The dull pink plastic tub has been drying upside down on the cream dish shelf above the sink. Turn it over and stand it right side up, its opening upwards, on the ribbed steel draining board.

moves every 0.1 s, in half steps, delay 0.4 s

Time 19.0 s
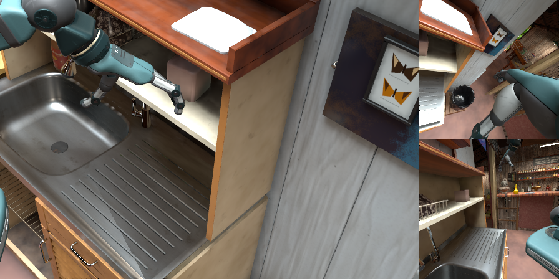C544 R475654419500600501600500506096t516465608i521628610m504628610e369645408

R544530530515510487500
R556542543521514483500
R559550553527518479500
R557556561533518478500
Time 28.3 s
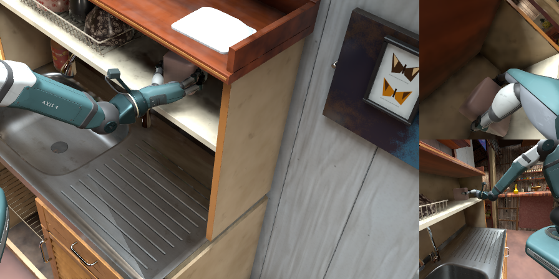C544 R492694504530493595595495470085t514497625i521597625m504597626e391648422

R467498398496516500500
R480500397492520502500
R496502398486522501500
R511518406466524502500
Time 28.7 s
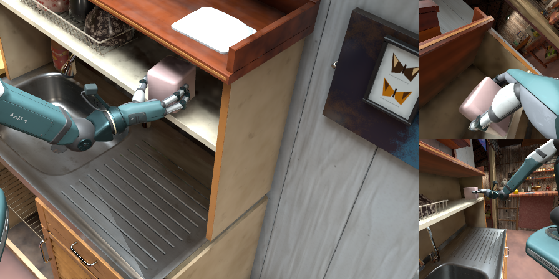C544 R485694486537493593593494463085t515497625i521597625m504597626e381645414

R522538419446522503500
R527550439432514504500
R526558457424506506500
R523562473421498508500
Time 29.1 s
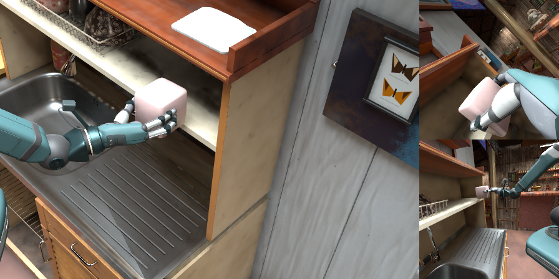C544 R481694462552502586585490449085t515497625i521597625m504597626e364645405

R519562485423490508500t502534502i499465499m500482499
R516560495426484506500
R514560503428478504500
R510560509428474502500
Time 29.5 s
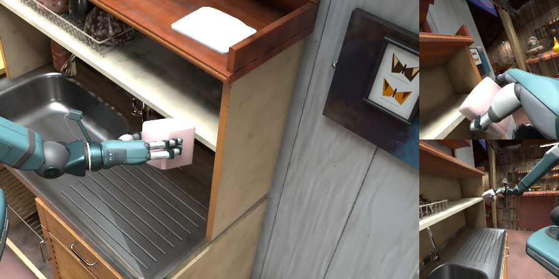C544 R486705451558538572582469451085t515497625i521597625m504597626e363645406

R507560512430470502500
R507560516432466500500
R505558520434462500500
R503560522436460499500
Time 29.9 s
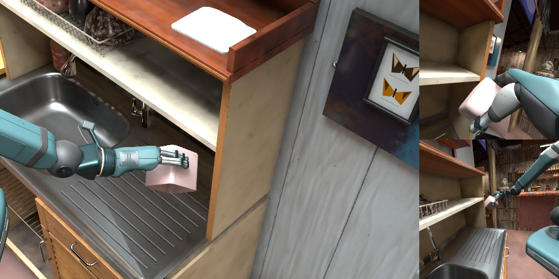C544 R489720449549574545587453482087t515494625i521596626m504596626e370645408

R501560522436458497500
R499562522438454495500
R495564522440454491500
R491566522443452487500
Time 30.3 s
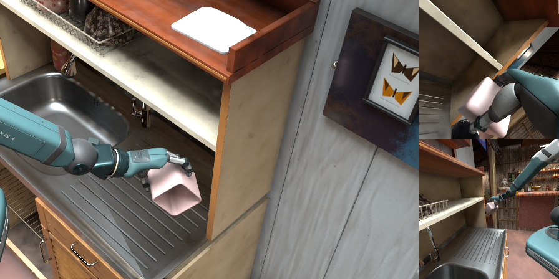C544 R490734451542590513585456528087t515494625i521596626m504596626e379645411

R487568521445450483500
R481572519447450475500
R475574517452452467500
R465576514460456458500
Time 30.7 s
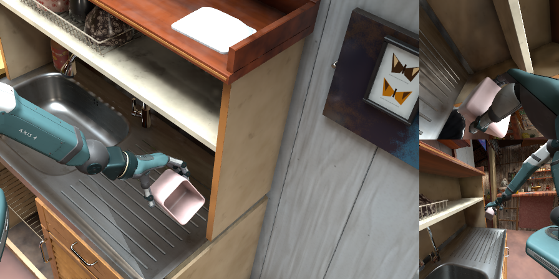C544 R490749455548586483563480575087t515494625i521596626m504596626e392647417

R457580512467460448500t501536502m500484499
R455580510475466443500
R457576510483474441500
R466566506493484452500
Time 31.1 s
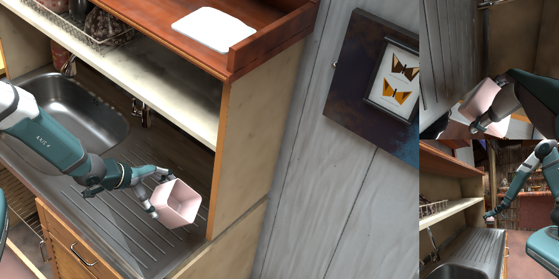C544 R488762458568568474534501594087t515494625i521596626m504596626e400650422

R474556503500490464500
R484544501505496474500
R492536502507498484500
R496528502505500490500
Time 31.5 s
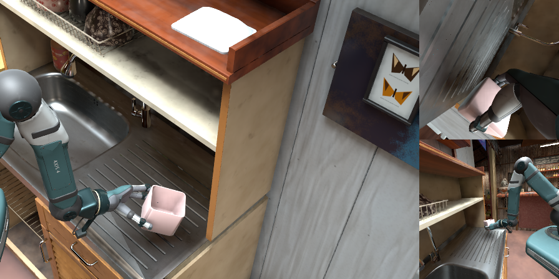C544 R479778460594530485513511599086t516494625i521596626m504596626e422667437

R496522500
R500516500502500498500
R500512500
R500506500500500500500
